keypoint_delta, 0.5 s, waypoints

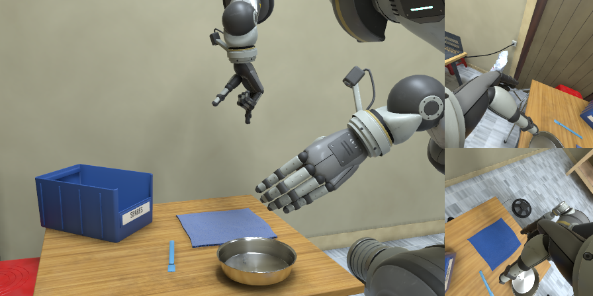R 24 119 980, -45 88 -16, 75 47 47, 61, tips 13 -11 103, 13 89 104, 5 37 63, -8 33 56, -18 33 50. L 87 166 594, -57 59 57, 62 -15 77, 81, tips 13 10 103, 18 -89 104, 3 -89 105, -11 -90 102, -24 -88 86. Camera 952, 0 20 98, 100 0 0

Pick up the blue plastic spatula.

R500543436462462514478453362t500500500i500500500m500500501r499500501l500500500 L500500500
